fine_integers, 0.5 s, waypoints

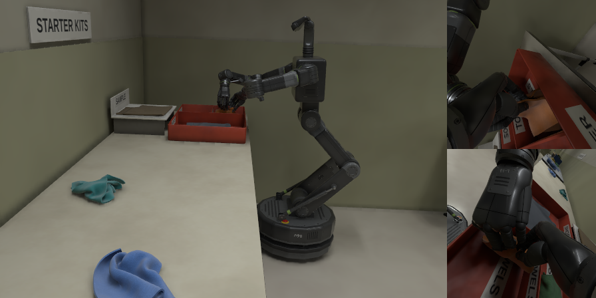R 488 -47 99, 0 0 -100, -5 100 0, 0, tips 12 35 125, 22 49 125, 4 52 127, -13 48 122, -28 49 109. L 438 -44 92, 56 3 -83, -5 100 0, 4, tips 14 -34 126, 21 -51 126, 3 -55 128, -13 -49 122, -27 -49 110. Base. Camera 319 2493 602, 7 -95 -29, -100 -8 4
48822,-4683,9926,768,-31398,-76,0,1157,3545,12452,2161,4898,12523,364,5154,12731,-1270,4759,12195,-2795,4897,10935,43755,-4406,9230,-703,25447,164,385,1392,-3383,12565,2082,-5065,12573,286,-5472,12767,-1310,-4880,12218,-2746,-4894,10965,0,0,0

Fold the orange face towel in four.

48946,-5926,9055,784,-31399,-44,0,1653,5177,11945,2000,3930,12158,449,4359,12314,-1265,4818,12185,-2785,4922,10933,43864,-5363,8470,-756,25452,183,0,1524,-4789,12163,2025,-4487,12376,375,-4750,12454,-1272,-4763,12170,-2771,-4922,10960,0,-4,0
